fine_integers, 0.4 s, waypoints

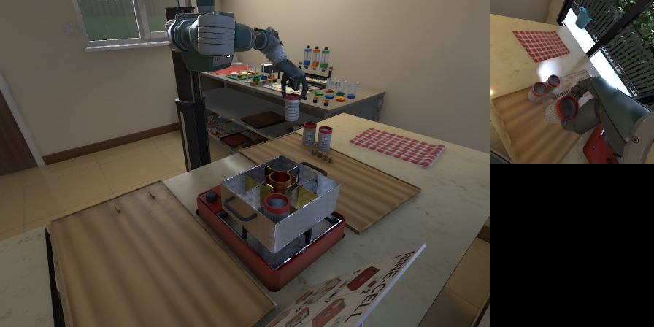R 443 18 997, 0 1 -100, 99 17 0, 46, tips 15 15 124, 24 77 125, 7 76 125, -10 42 56, -22 42 51. Base. Camera 831 -928 1277, -47 72 -50, 84 54 -2
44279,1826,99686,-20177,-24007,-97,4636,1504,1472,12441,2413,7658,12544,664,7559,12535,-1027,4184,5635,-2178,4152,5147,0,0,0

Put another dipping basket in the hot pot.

46787,-12535,101322,-20227,-24063,51,3164,1704,3998,11930,2281,6252,12335,632,6355,12220,-1000,4166,5647,-2128,4111,5194,-7,5,2
